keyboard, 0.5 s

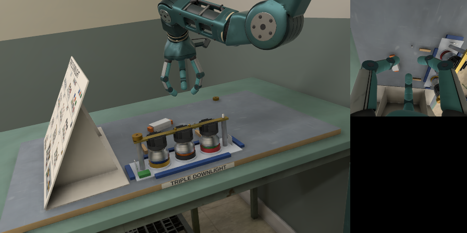R -2 252 873, 0 100 1, -3 1 -100, 47, tips 0 -32 152, 27 16 152, -28 16 152. Base. Camera 1219, -4 36 93, 99 11 0

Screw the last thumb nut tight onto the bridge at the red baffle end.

B 87 0 0.0
